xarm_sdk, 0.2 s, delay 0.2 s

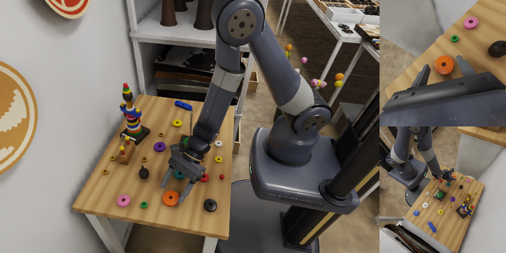R 422 214 37, 35 62 -71, 87 -50 0, 69. Base. Camera 310 577 677, 12 -72 -68, -98 -19 2
arm.set_servo_cartesian([421.6, 214.0, 37.1, -179.7, -45.1, 60.1])
arm.set_gripper_position(531)
base.move(0.0, 0.0, 0.0)

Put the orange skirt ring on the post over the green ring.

arm.set_servo_cartesian([426.1, 221.4, 18.0, -179.8, -45.2, 60.2])
base.move(-0.2, -0.1, 0.0)
